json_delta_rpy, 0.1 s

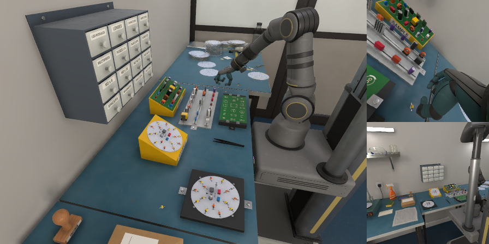R 338 -303 33, 1 0 -100, 98 -18 1, 12, tips 14 22 90, 15 57 92, 5 37 62. Base. Camera 325 704 488, 18 -80 -58, -97 -22 1

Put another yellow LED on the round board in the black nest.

{"arm": {"position": {"x": -1.9, "y": 1.1, "z": -0.2}, "rotation": {"roll": 0.0, "pitch": 0.0, "yaw": -3.9}}}
